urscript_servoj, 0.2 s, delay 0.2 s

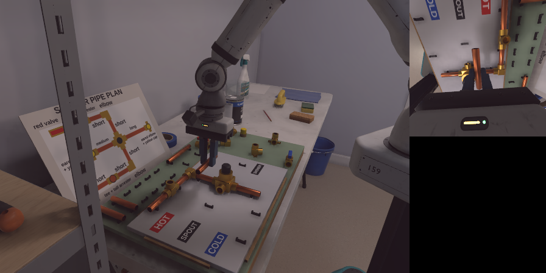R joints 36 39 108 -1 33 -67, 473 -306 150, 0 -1 -100, 52 -85 0, 14. Torso joints 548. Base. Camera 832 246 509, -49 -77 -40, -85 52 3
servoj([0.6352, 0.6843, 1.8881, -0.0130, 0.5681, -1.1705])
rq_move(221)
set_torso([0.548])
set_base([0.000, 0.000, 0.0000])

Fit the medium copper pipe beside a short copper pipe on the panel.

servoj([0.5376, 0.7688, 1.9237, -0.0025, 0.4512, -1.0816])
rq_move(254)
